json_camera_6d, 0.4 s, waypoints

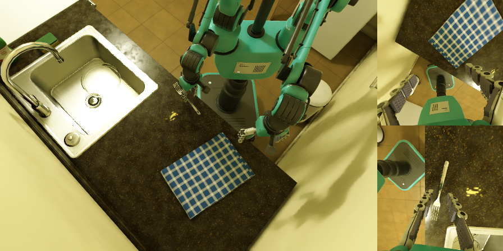R 2 -136 1117, -5 36 93, -78 57 -26, 36. L 244 51 871, -4 36 93, -100 0 -5, 116. Camera 1220, 4 -36 -93
{"right": {"position": [0.002, -0.136, 1.117], "rotation": [0.619, 0.744, -0.251, -0.784, 0.566, -0.255], "gripper": 0.036}, "left": {"position": [0.244, 0.051, 0.871], "rotation": [0.021, 0.934, -0.356, -0.999, 0.005, -0.047], "gripper": 0.116}}

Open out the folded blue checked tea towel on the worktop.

{"right": {"position": [0.002, -0.139, 1.110], "rotation": [0.619, 0.744, -0.252, -0.784, 0.565, -0.257], "gripper": 0.036}, "left": {"position": [0.244, 0.051, 0.871], "rotation": [0.021, 0.934, -0.358, -0.999, 0.004, -0.048], "gripper": 0.116}}
